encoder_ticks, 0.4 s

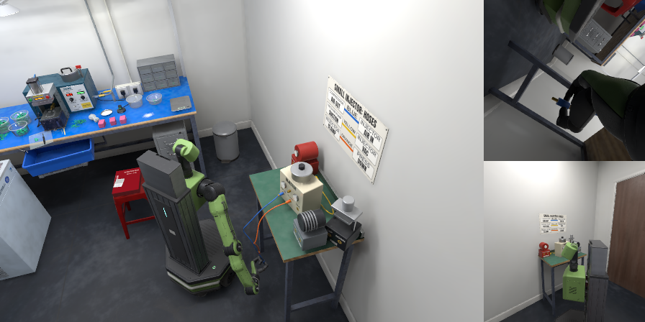R joints -32 33 21 103 -64, 108 -471 324, 95 -32 0, 32 95 -4, 5, tips 18 31 107, 19 59 108, 6 44 74, -10 40 67. Torso joints 295. Base. Camera -827 -1073 2131, 61 46 -65, 55 -83 -7
1689,2426,2291,3222,1320,5,18,31,107,19,59,108,6,44,74,-10,40,67,295,0,0,2048

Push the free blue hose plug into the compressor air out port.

1689,2426,2291,3221,1320,0,19,37,104,19,54,105,6,44,70,-10,40,62,295,0,0,2048
